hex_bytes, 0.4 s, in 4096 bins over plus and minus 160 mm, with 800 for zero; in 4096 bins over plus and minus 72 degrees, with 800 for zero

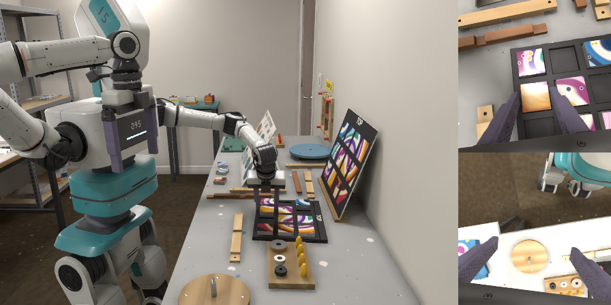R -232 265 806, 0 100 0, 39 0 92, 128. L 118 591 1180, 5 91 42, 99 0 -13, 55. Base. Camera 633, -1 31 95, 100 4 0

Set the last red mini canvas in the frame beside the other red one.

800800800800800800000AD165478C7FB7B181173B800800800
